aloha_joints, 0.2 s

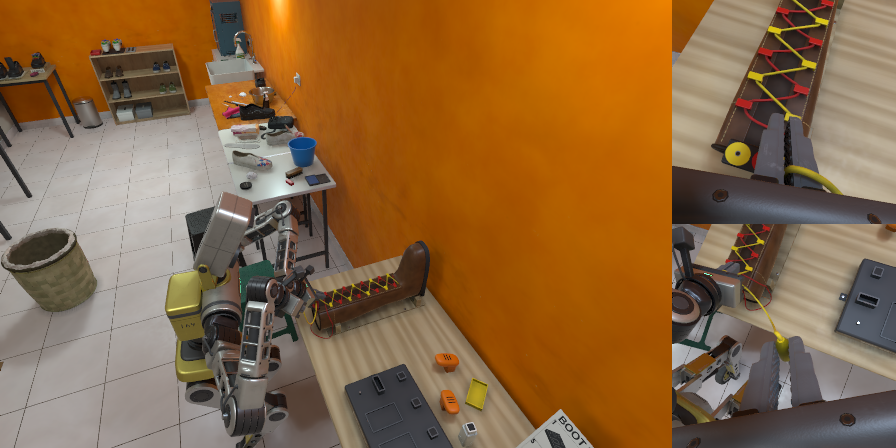R joints 138 72 -73 116 -52 103 21, 289 -245 442, 41 35 -84, 65 -76 0, 11. L joints 117 -2 -103 112 -103 98 123, 395 -18 210, 67 25 -70, 25 -96 -11, 3. Torso joints 331. Base. Camera 240 -953 1286, 18 77 -61, 97 -24 -1
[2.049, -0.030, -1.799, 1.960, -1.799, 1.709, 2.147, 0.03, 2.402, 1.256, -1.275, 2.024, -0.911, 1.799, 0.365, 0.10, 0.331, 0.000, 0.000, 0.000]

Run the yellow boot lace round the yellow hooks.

[2.071, 0.168, -1.809, 2.136, -1.827, 1.677, 2.184, 0.06, 2.397, 1.151, -1.294, 2.065, -0.972, 1.703, 0.519, 0.00, 0.331, 0.000, 0.000, 0.000]
